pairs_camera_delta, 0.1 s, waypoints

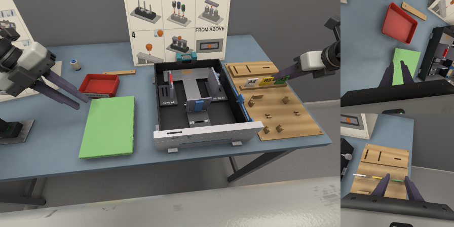R 434 -142 579, -6 7 100, 99 -9 6, 54. L -277 -36 461, 42 47 78, 81 -59 -9, 24. Base. Head -6 56. Camera 446, 0 -56 -83

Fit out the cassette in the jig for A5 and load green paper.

R: position x=+0 y=+0 z=+0 rotation rx=-0.4 ry=-0.1 rz=-0.2 grip=-40 | L: position x=+0 y=+0 z=-1 rotation rx=+0.3 ry=+0.0 rz=+0.0 | base forward=+0 left=+0 turn_left=+0.0
